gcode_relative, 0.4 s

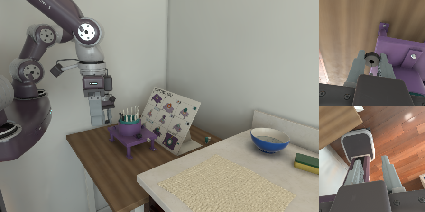R 330 -233 377, 0 0 -100, 1 -100 0, 36. L 365 344 129, 4 -17 -99, 95 31 -1, 26. Base. Camera 345 -807 599, 26 91 -32, 96 -27 1

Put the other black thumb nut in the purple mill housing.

T1 G91 G1 X0.3 Y0.0 Z-0.1
T2 G91 G1 X70.1 Y24.0 Z-7.0 A0.3 B0.1 C36.9 S0.0
